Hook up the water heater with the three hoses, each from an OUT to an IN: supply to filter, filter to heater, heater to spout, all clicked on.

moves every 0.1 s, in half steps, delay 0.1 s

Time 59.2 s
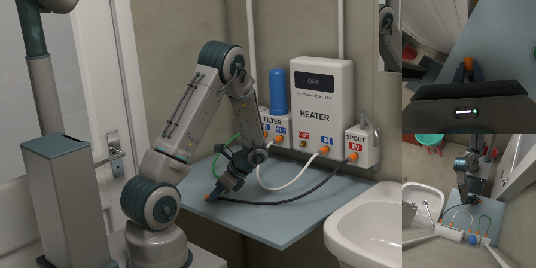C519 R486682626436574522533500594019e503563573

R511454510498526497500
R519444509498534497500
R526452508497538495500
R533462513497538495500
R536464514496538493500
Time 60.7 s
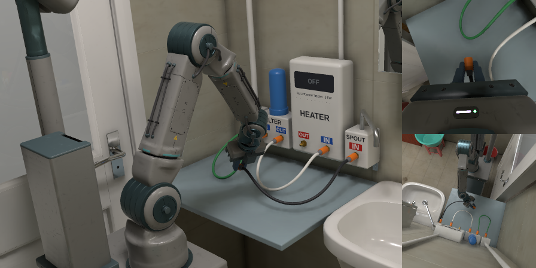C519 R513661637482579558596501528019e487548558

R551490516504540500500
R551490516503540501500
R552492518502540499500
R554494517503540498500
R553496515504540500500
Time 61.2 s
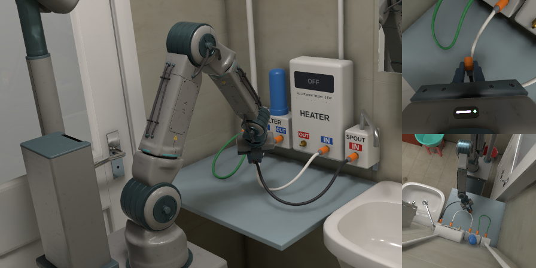C519 R527659641504578563600500493019e487548559

R552494514504540500500
R551494516503540498500
R551496516503540498500
R551498516503540498500
R553498515502540499500
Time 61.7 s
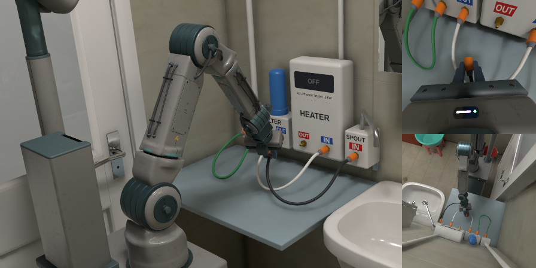C519 R540658645527576560591500459019e487550563

R551498516502540499500
R552498518502540499500
R550498522501538497500
R546500524501534497500
R542500524502522499500
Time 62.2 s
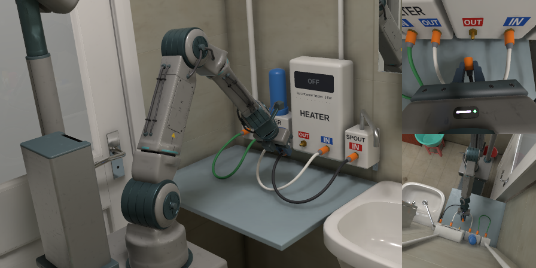C519 R553658650546575548572500431019e480555578

R533498525
R523498516
R512500509
hold
hold
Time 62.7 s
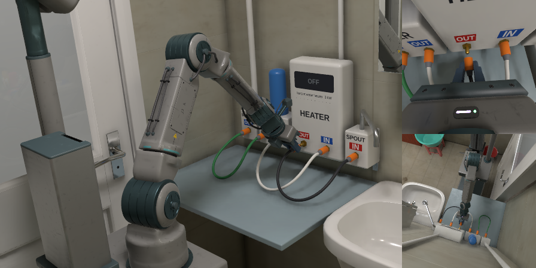C519 R559659655549574545567500426019e484557580

hold
R503496505
R508494509
R511496510
R510500508
R510500508
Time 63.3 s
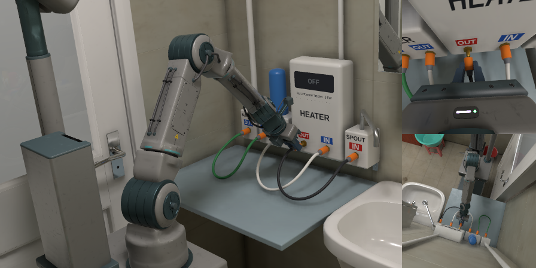C519 R561658656549574545567500426019e486558580

R510500508
hold
R503498505
hold
hold
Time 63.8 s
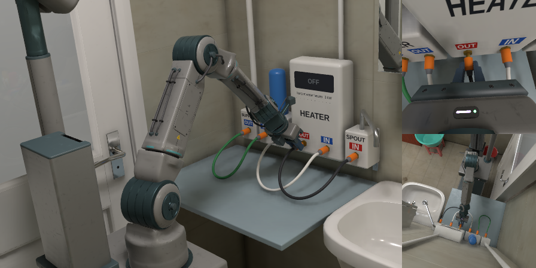C519 R562658657549575545567500426019e488559579

R518498515
R532500527
R534500531
R530500527
R514500513
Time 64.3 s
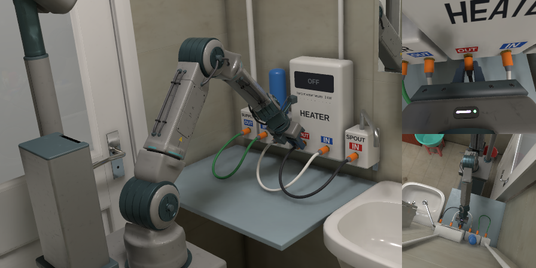C519 R564658659548576544567500426019e493561579

R496500498
R493498495
R494498494
hold
hold
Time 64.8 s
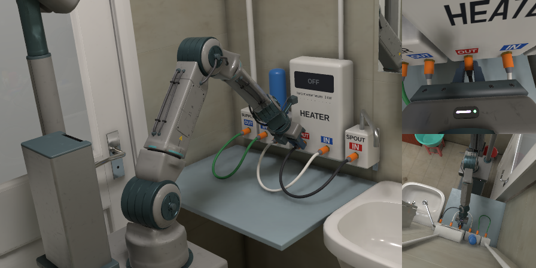C519 R564658659549574545567500426019e490560580

R496498493500500500525
hold
R498498497
hold
R488484491
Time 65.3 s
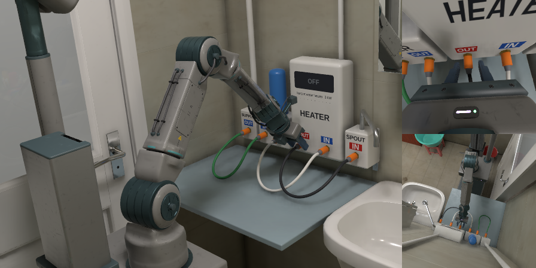C519 R564658659549574545568500426044e490559579

R464452470
R444430452
R436428442
R439442443
R442454448
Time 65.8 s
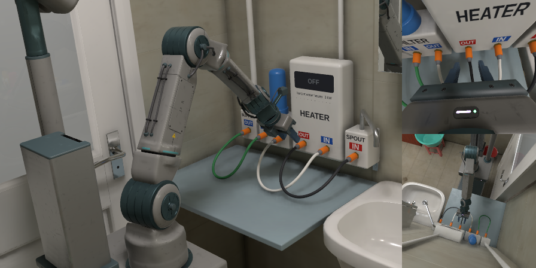C519 R553645649549574546568500426044e479547565

R451468457
R465478467
R479488480
hold
R497500499
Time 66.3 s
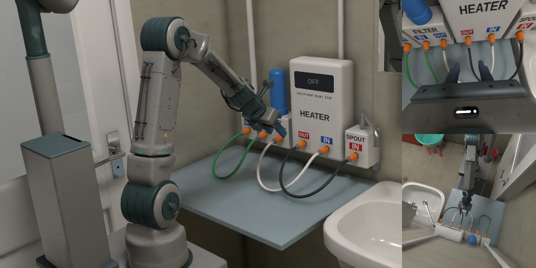C519 R543638640549574545568500426044e472543556

hold
hold
hold
hold
hold
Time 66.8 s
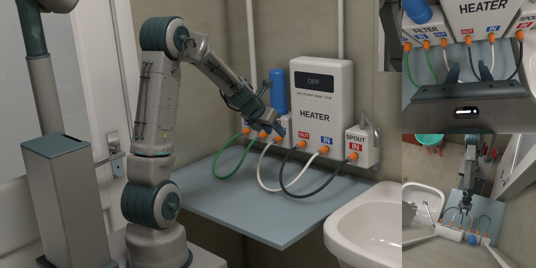C519 R543638640549574545567500426044e472543556

hold
hold
hold
hold
hold
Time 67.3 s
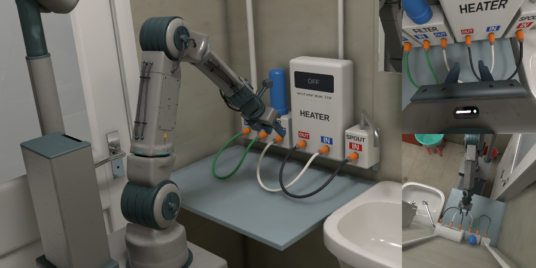C519 R543638640549574545567500426044e472543556

done
